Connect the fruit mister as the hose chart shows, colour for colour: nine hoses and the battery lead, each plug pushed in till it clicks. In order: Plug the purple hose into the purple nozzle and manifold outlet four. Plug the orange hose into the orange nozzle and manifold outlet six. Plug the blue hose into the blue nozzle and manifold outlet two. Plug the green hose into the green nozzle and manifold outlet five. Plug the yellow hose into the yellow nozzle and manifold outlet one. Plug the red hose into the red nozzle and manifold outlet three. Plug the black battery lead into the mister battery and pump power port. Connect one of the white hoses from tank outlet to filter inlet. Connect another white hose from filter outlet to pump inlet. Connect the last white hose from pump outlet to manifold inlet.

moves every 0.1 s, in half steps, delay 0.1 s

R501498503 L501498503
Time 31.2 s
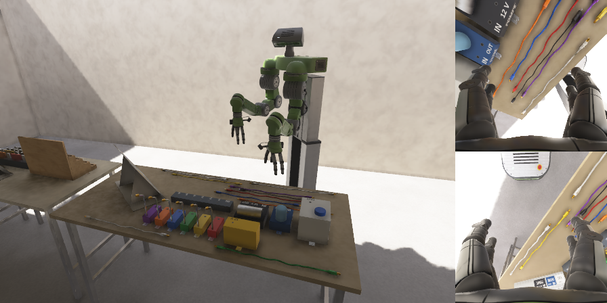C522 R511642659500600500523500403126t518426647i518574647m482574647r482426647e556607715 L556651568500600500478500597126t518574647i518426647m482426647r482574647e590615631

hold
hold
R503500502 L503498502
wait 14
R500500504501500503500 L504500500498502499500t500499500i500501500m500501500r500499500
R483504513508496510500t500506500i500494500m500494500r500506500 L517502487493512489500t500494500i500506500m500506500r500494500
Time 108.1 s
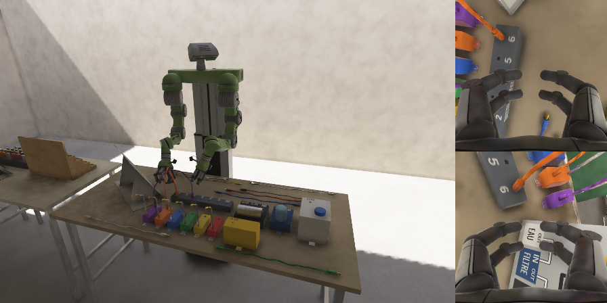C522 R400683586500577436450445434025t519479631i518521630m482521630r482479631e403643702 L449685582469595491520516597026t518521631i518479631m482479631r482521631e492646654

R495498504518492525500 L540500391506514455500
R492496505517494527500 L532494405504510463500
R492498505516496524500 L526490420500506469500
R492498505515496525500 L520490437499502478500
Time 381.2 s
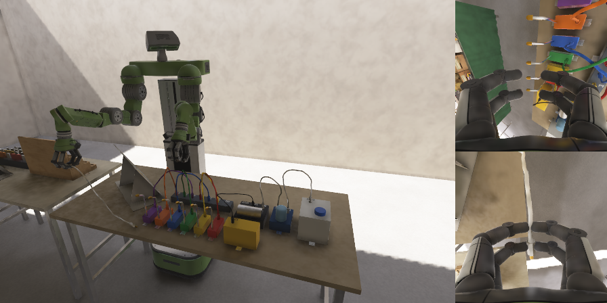C522 R305624528491599488466486407000t518491629i518506629m482511629r482488629e333583607 L437621525490585449527552581027t518521631i518479631m482479631r482521631e443619614

R497394505484500504500
R496394507482500503500e498468508
R494394506481500505500
R494392506480500506500
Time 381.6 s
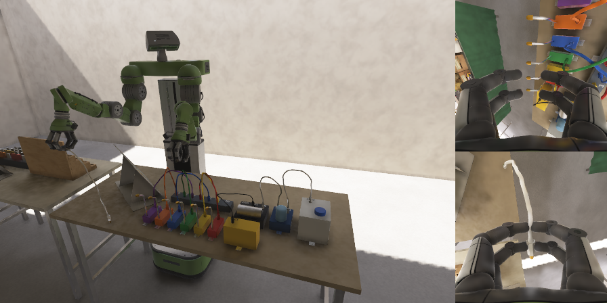C522 R304599529488596474466472410000t518491629i518507630m482511629r482488629e333574610 L437622524490585449527552581027t518521631i518479631m482479631r482521631e443619614

R496392507481500505500
R496394507481500505500e497468498
R496396507480500506500e496472495
R496396507481498507500e496466495
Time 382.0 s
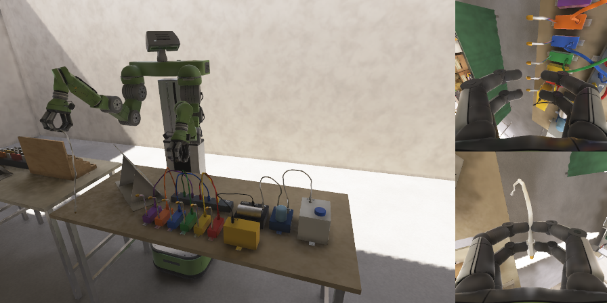C522 R303580529485591462468459414000t518491629i518507630m482511629r482488629e332568611 L437621524490585449527552581027t518521631i518479631m482479631r482521631e443619614

R496392507481498507500e495460497
R496394507481498507500
R496396507480500506500
R496394507481500507500
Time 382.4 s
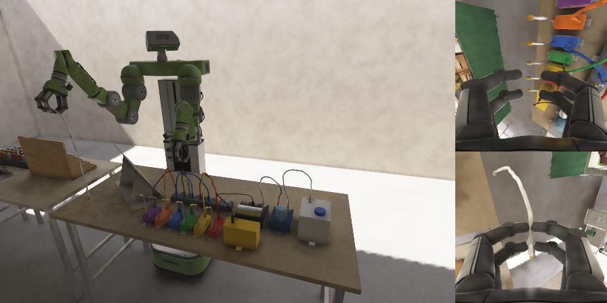C522 R302555529480584449472445421000t518491629i518507630m482511629r482488629e331558611 L437622524490585449528552581027t518521631i518479631m482479631r482521631e443619614

R496394507481498507500
R496396507484498507500
R496400507484500507500
R496410507487500506500
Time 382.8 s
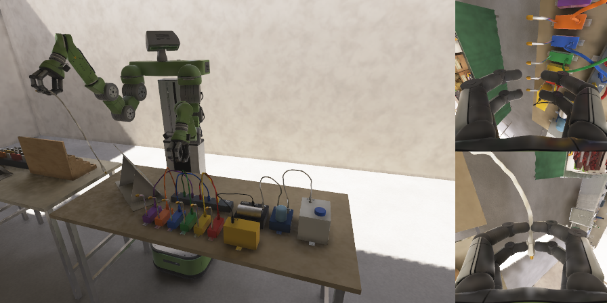C522 R301533530477576439475435428000t518491629i518507630m482511629r482488629e331546611 L437622524490585449527552581027t518521631i518479631m482479631r482521631e443619614

R497422505488500504500e495462490
R497438505491500504500 Le501508491
R499452506492500505500
R500474504
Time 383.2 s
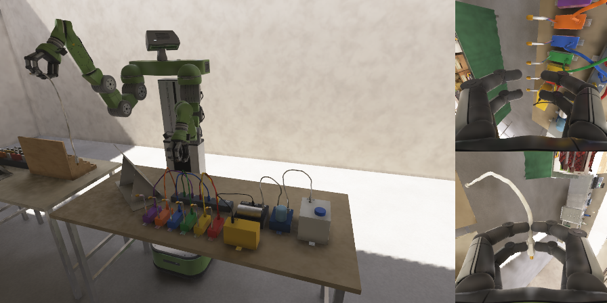C522 R300518530474571434477429433000t518491629i518507630m482511629r482488629e330539609 L437622525490585449527552581027t518521631i518479631m482479631r482521631e443620613

hold
hold
hold
hold
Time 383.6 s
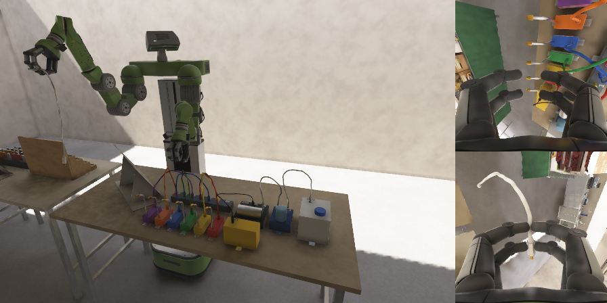C522 R300516530474570433478428434000t518491629i518507630m482511629r482488629e330538609 L437621524490585449527552581027t518521631i518479631m482479631r482521631e443620613

hold
hold
hold
hold
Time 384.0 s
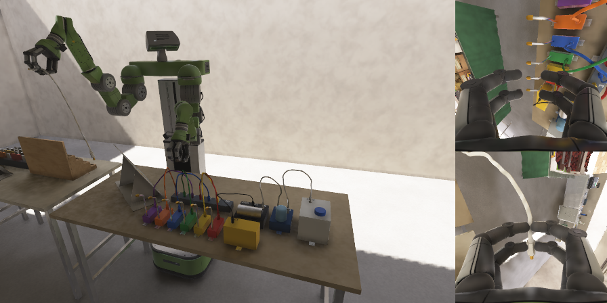C522 R300516530474570433478428434000t518491629i518507630m482511629r482488629e330538609 L437621524490585449527552581027t518521631i518479631m482479631r482521631e443620613

hold
hold
hold
hold
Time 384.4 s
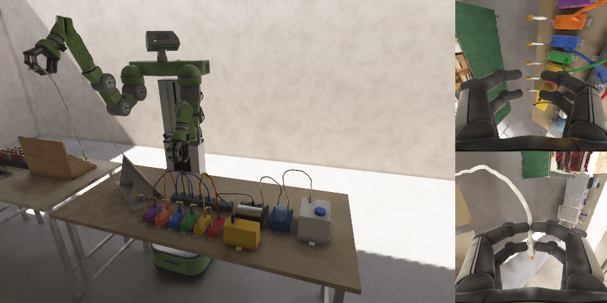C522 R300516530474570433478428434000t518491629i518507630m482511629r482488629e330539609 L437622524490585449527552581027t518521631i518479631m482479631r482521631e443620613

hold
hold
hold
hold
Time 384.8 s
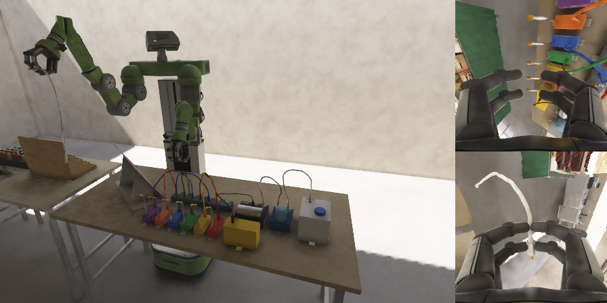C522 R300516530474570433478428434000t518491629i518507630m482511629r482488629e330539609 L437622524490585449527552581027t518521631i518479631m482479631r482521631e443620613

hold
hold
hold
hold
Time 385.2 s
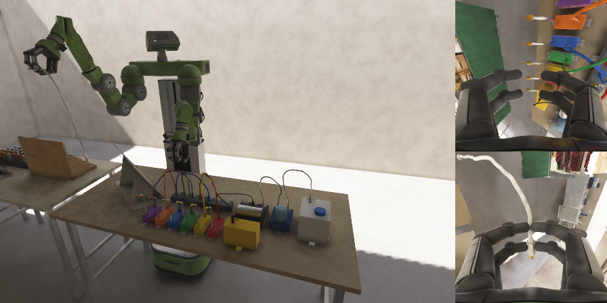C522 R300516530474570433478428434000t518491629i518507630m482511629r482488629e330539609 L437622524490585449527552581027t518521631i518479631m482479631r482521631e443620613

hold
hold
hold
hold
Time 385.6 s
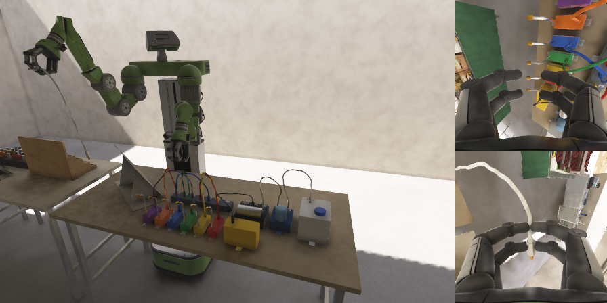C522 R300516530474570433478428434000t518491629i518506630m482511629r482488629e330539609 L437622524490585449527552581027t518521631i518479631m482479631r482521631e443620613

hold
hold
hold
hold
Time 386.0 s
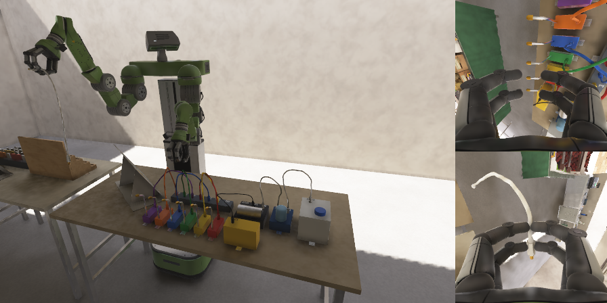C522 R300516530474570433478428434000t518491629i518506630m482511629r482488629e330539609 L437622524490585449527552581027t518521631i518479631m482479631r482521631e443620613

hold
hold
hold
hold
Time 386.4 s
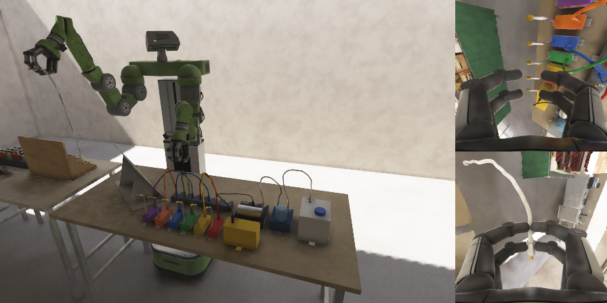C522 R300516530474570433478428434000t518491629i518506630m482511629r482488629e330539609 L437622524490585449527552581027t518521631i518479631m482479631r482521631e443620613

hold
hold
B498503500
B495509500
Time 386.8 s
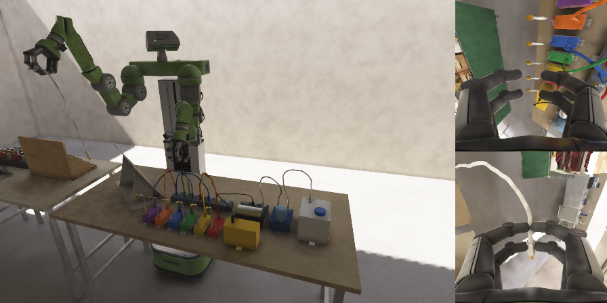C522 R300516530474570433478428434000t518491629i518506630m482511629r482488629e330538609 L437622524490585449527552581027t518521631i518479631m482479631r482521631e444620613

R504498505 B491515500
B488521500
B485527500
B482533500
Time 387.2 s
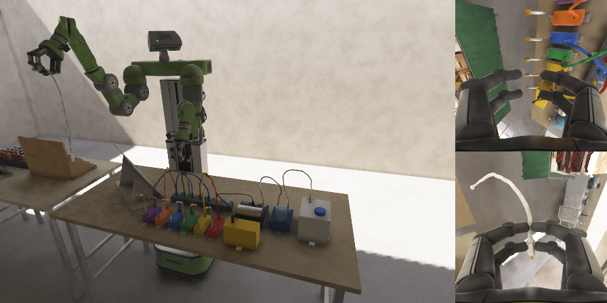C522 R305517531474570433477428434000t518491629i518506630m482511629r482488629e336539611 L442621526490585449528552581027t518521631i518479631m482479631r482521631e450620615

B478538499
B475543499
B473548500
B471552500
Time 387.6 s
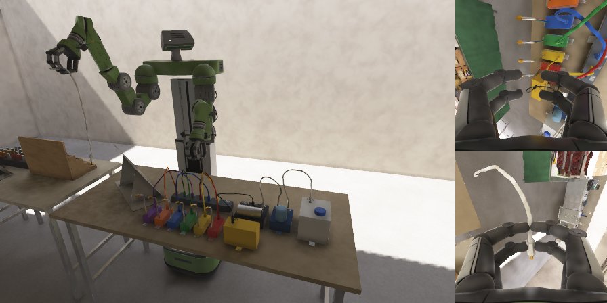C522 R325516535474570433478428434000t518491629i518506630m482511629r482488629e359539615 L462621529490585449528552581027t518521631i518479631m482479631r482521631e473620619

B469555500
B467558499
B465561499
B464563499
